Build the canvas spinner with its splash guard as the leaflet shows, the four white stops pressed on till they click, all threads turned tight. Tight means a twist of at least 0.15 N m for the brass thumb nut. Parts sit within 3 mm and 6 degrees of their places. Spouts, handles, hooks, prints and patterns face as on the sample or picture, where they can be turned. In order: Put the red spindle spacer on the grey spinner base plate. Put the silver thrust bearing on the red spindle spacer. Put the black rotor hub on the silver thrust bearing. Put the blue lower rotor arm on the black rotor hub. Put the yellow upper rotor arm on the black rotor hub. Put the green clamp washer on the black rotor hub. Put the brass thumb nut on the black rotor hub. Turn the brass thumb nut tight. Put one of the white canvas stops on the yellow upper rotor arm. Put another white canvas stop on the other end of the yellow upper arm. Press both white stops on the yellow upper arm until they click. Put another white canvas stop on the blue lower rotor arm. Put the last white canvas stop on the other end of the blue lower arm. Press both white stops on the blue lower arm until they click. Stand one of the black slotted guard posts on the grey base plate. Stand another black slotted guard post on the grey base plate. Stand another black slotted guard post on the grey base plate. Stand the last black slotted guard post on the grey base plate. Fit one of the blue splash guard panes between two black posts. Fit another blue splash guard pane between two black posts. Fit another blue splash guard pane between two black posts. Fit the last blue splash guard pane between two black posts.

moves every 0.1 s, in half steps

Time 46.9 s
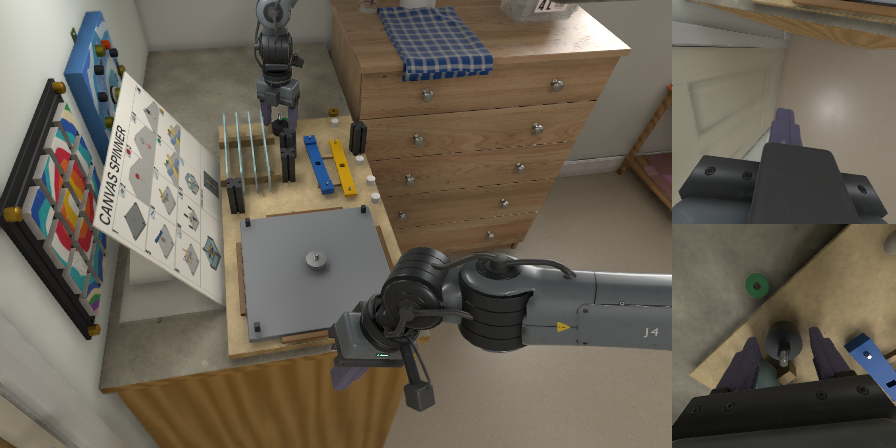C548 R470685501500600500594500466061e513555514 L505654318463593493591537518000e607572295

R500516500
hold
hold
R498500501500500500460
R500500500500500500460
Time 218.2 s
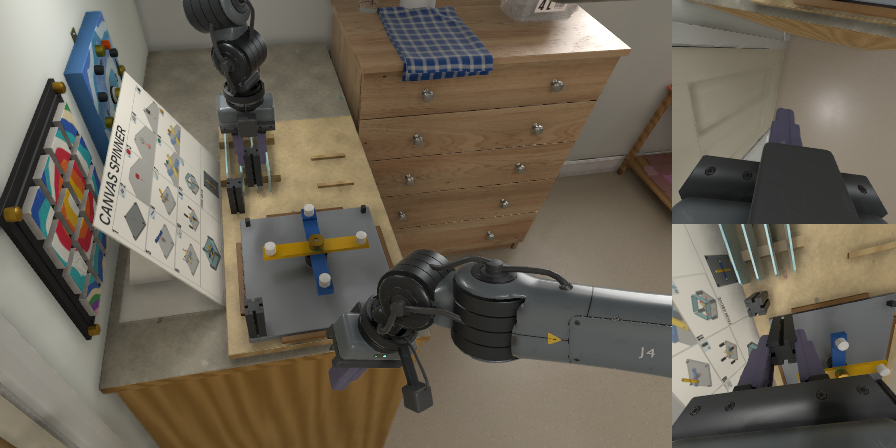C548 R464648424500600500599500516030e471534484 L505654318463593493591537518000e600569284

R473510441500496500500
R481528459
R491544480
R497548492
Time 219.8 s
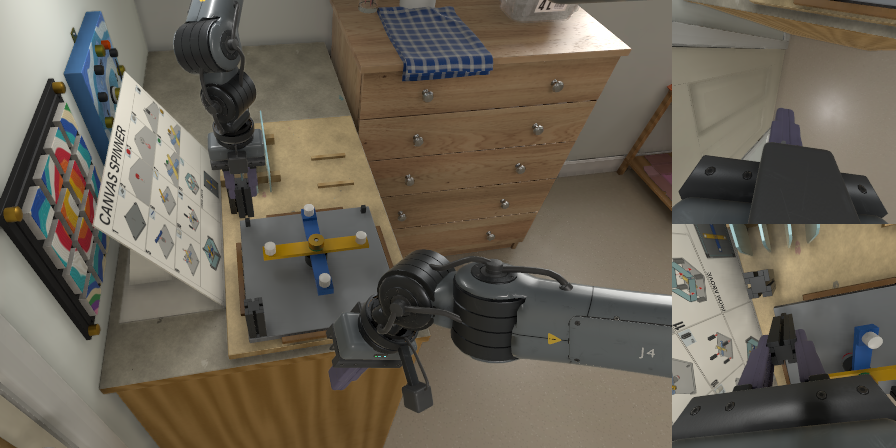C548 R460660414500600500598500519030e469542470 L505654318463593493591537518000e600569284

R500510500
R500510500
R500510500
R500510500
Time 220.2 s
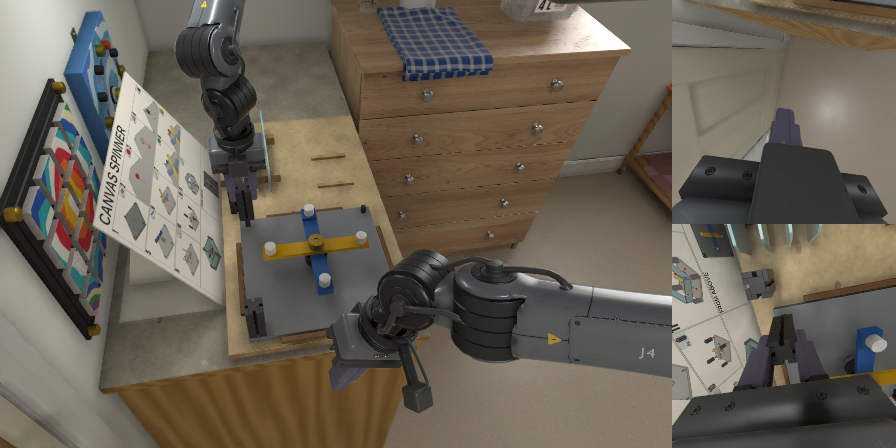C548 R460663414500600500598500519030e470543469 L505654318463593493591537518000e600569284

R500510500
R498510501
R500510500
R502510499
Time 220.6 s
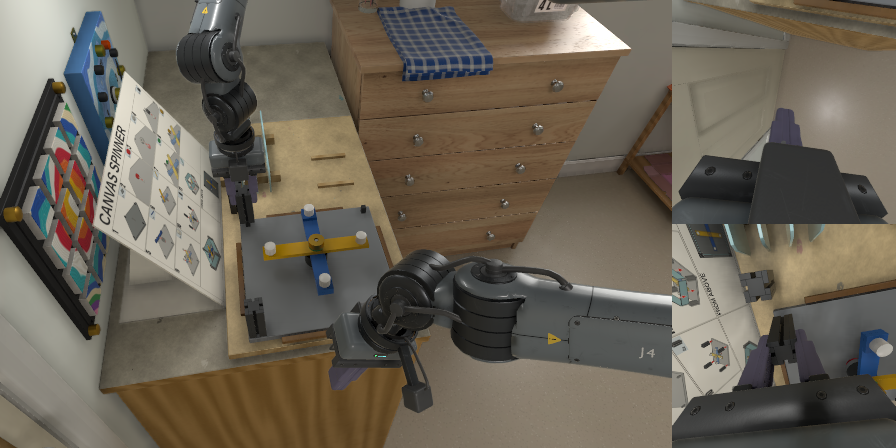C548 R460665414500600500598500519030e470545468 L505654318463593493591537518000e600569284

R500510500
R500510500
R500510500
R500510500
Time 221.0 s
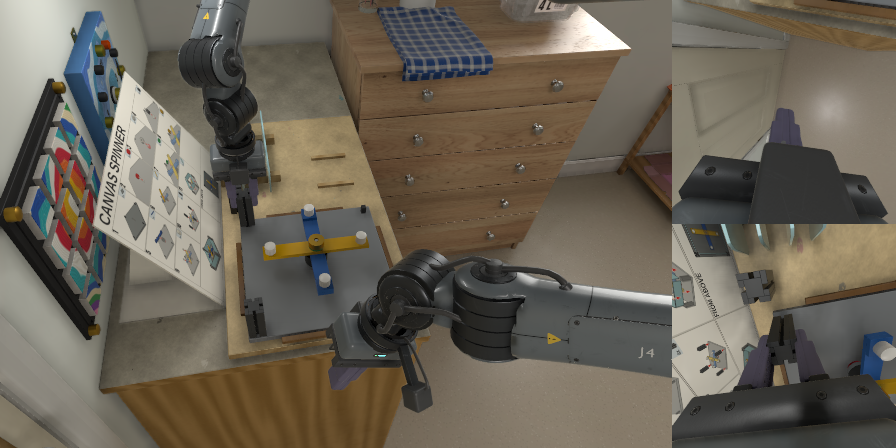C548 R460667414500600500598500519030e471546467 L505654318463593493591537518000e600569284

R500508500
hold
R502504499500500500500
hold
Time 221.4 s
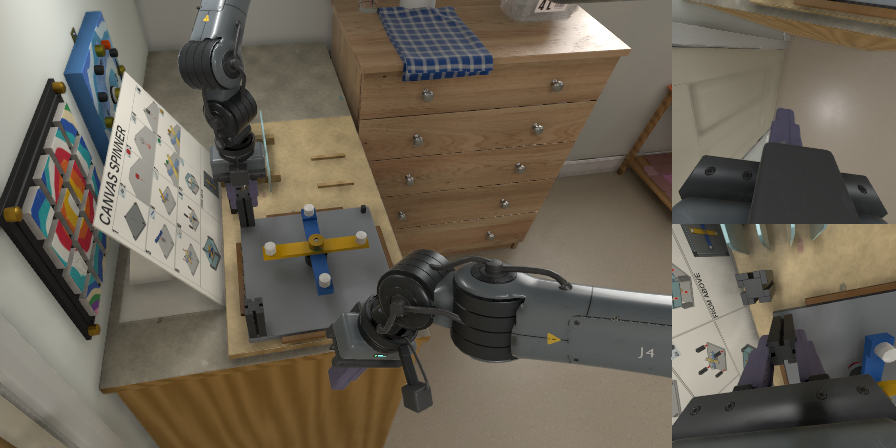C548 R459668414500600500598500519030e471546467 L505654318463593493591537518000e600569284

hold
R502508499
R502514499
R502518499
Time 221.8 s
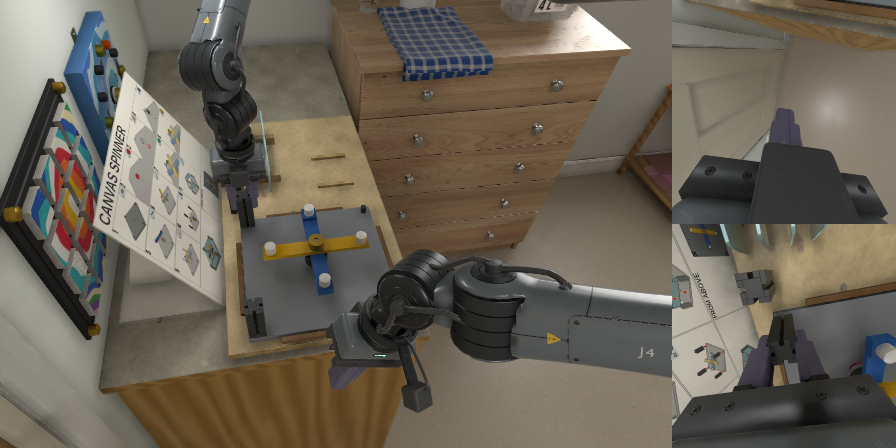C548 R459668414500600501598500519030e471547466 L505654318463593493591537518000e600569284

R502520499
R502520499
R502520499
R502522499
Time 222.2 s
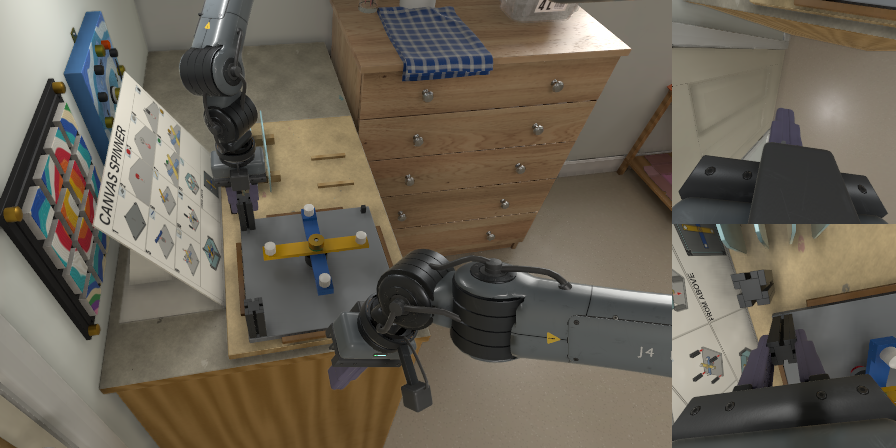C548 R459670414500600500598500519030e472548465 L505654318463593493591537518000e600569284

R502526499
R502528499
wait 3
R502520499
R502512499
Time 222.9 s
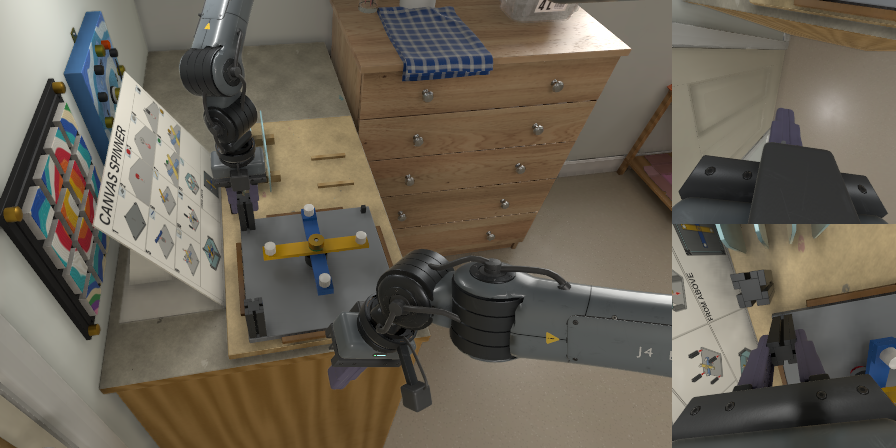C548 R460671414500600500598500519030e472548465 L505654318463593493591537518000e600569284

R500506500
R500500500500500500513
hold
hold
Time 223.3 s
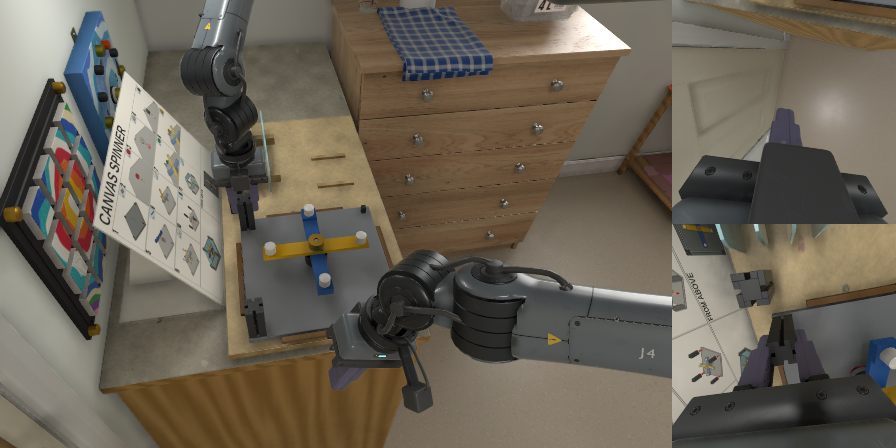C548 R460671414500600500598500519029e472548466 L505654318463593493591537518000e600569284

hold
hold
hold
hold
hold
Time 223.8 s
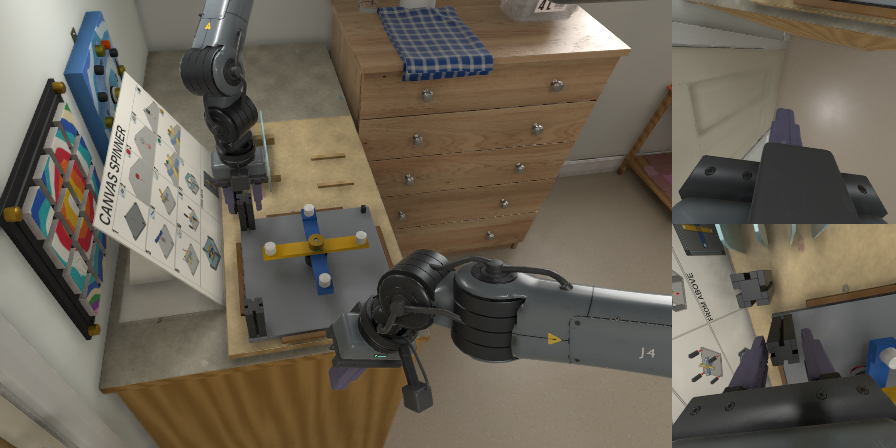C548 R460671414500600500598500519043e472548466 L505654318463593493591537518000e600569284

R500488500
R500472500
R498454501e487470516
R497444507e486462522
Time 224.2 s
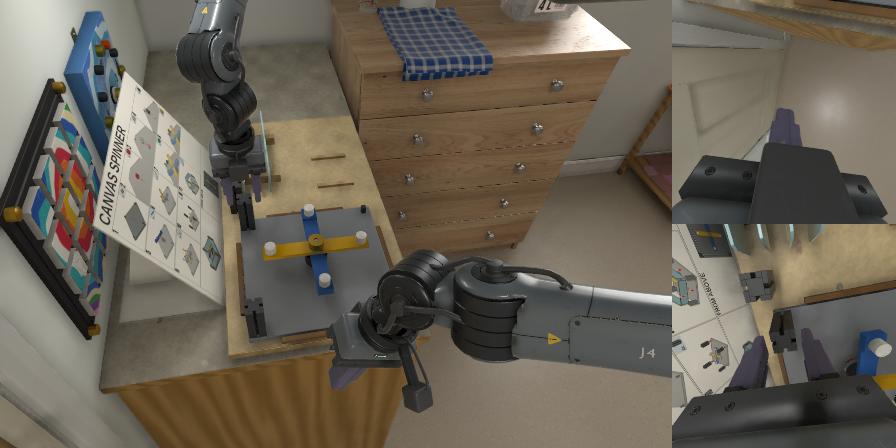C548 R460665414500600500598500519043e470545468 L505654318463593493591537518000e600569284

R489444522500504500500
R478454542500506500503
R473478558500508500500
R469502561499508498500
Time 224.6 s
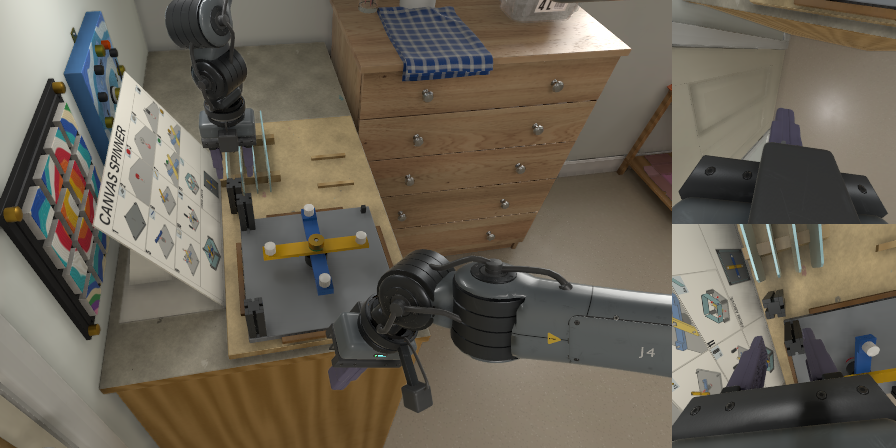C548 R454655424500600500599500514046e470537478 L505654318463593493591537518000e600569284

R478528545
R487542524500502500500
R496542508
R498532504
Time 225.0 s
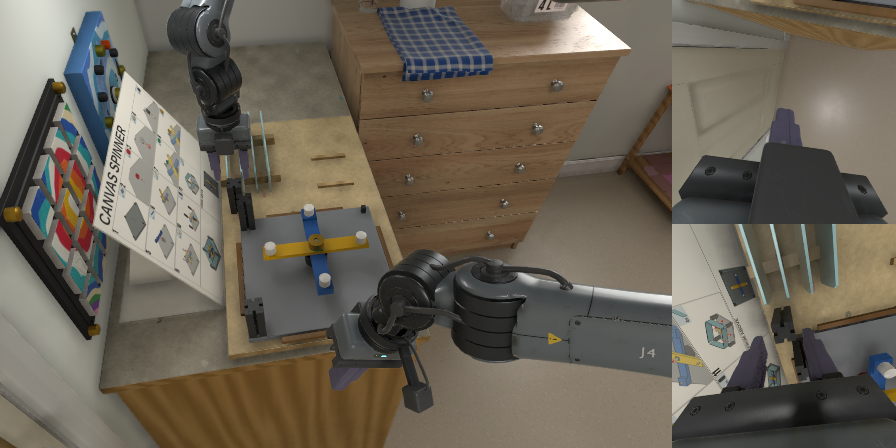C548 R452662429500600500599500513046e472541479 L505654318463593493591537518000e600569284

R501516502
R502504499
hold
hold
R500510500500498500500
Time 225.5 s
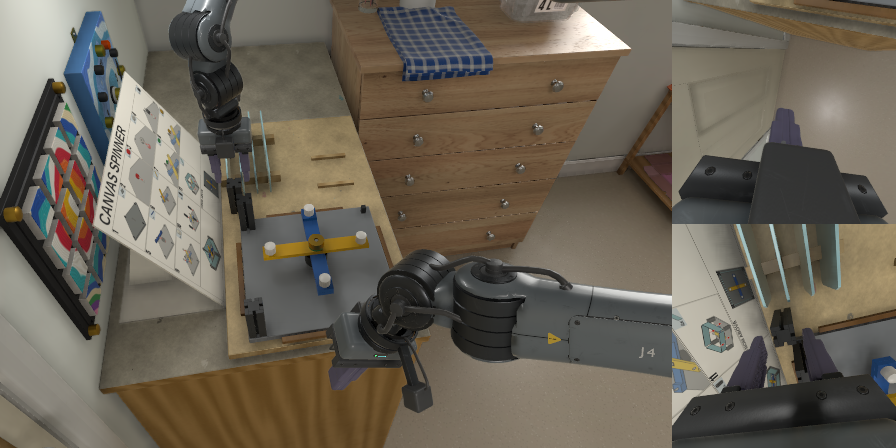C548 R452665429500600500599500513046e472542478 L505654318463593493591537518000e600569284

R498522501500496500500e497508482
R500532500
R499534498
R501532502
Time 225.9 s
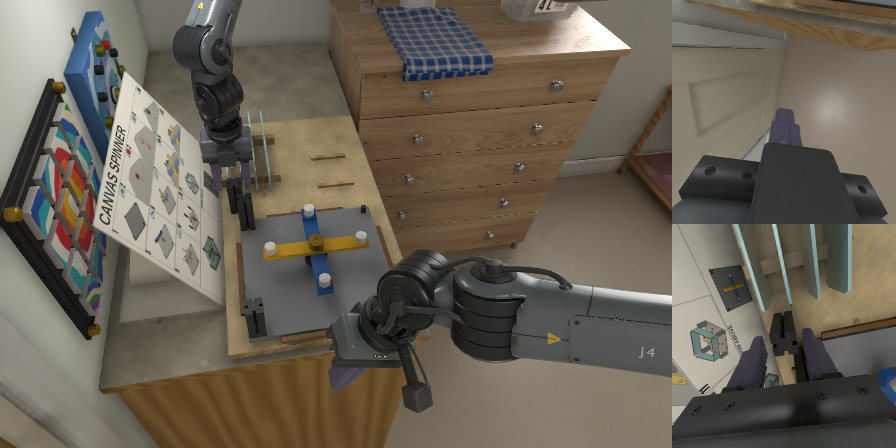C548 R452671429500600500599500514046e472545474 L505654318463593493591537518000e600569284

R500522500
R500512500
hold
hold
